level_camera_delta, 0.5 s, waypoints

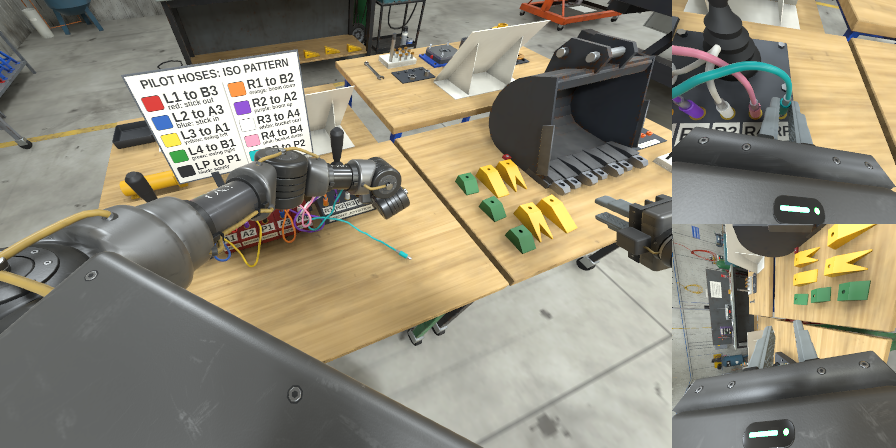R 521 389 327, 4 44 90, 42 81 -41, 27. L 111 613 612, -13 57 81, 99 0 15, 14. Base. Head 25 53. Camera 694, 0 80 60, 100 0 0

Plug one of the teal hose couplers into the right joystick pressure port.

R500500500 L500523499498501501487 B500500500 E496500
